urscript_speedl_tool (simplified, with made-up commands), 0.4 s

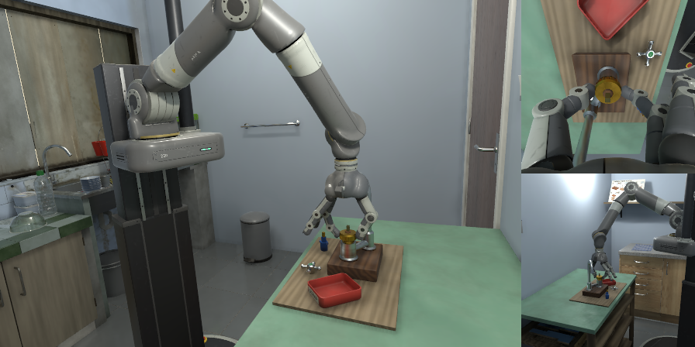R 216 348 841, 0 100 0, -88 0 48, 40, tips 0 -33 175, 30 108 170, 0 30 178, -30 105 171. Base. Camera 473, -1 20 98, 100 8 0

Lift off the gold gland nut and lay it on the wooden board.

speedl(in_tool([0.000, 0.000, 0.001, 0.00, 0.00, -0.14]), a=5)
rq_move(213)
set_thumb([0.000, -0.003, 0.003])
set_index([0.000, -0.021, 0.013])
set_middle([0.000, 0.005, 0.003])
set_ring([0.000, -0.015, 0.007])
set_base([0.000, 0.000, 0.000])
